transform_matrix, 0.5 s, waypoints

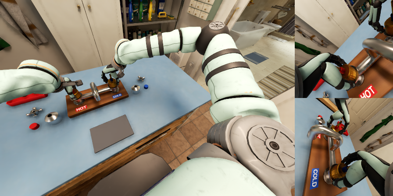R 557 -95 90, 0 -2 -100, 70 71 -2, 48, tips 13 9 105, 20 69 105, 6 70 106. L 558 86 87, -1 -1 -100, -100 -1 1, 48, tips 13 -9 105, 20 -69 106, 5 -70 106. Base. Camera 148 -41 465, 49 -36 -79, -49 -87 8
right matrix: -0.712 0.702 -0.001 0.557 0.702 0.712 -0.020 -0.095 -0.013 -0.015 -1.000 0.090; gripper: 0.048; thumb: 0.013 0.009 0.105; index: 0.020 0.069 0.105; middle: 0.006 0.070 0.106
left matrix: 0.008 -1.000 -0.008 0.558 -1.000 -0.008 -0.010 0.086 0.010 0.008 -1.000 0.087; gripper: 0.048; thumb: 0.013 -0.009 0.105; index: 0.020 -0.069 0.106; middle: 0.005 -0.070 0.106
base: 0.000 0.000 0.000

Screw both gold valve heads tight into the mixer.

right matrix: -0.971 -0.241 -0.003 0.559 -0.241 0.971 -0.008 -0.095 0.005 -0.007 -1.000 0.090; thumb: 0.013 0.010 0.104; index: 0.020 0.070 0.105; middle: 0.006 0.070 0.105
left matrix: 0.858 -0.513 -0.007 0.559 -0.513 -0.858 -0.002 0.084 -0.005 0.005 -1.000 0.087; index: 0.020 -0.070 0.105
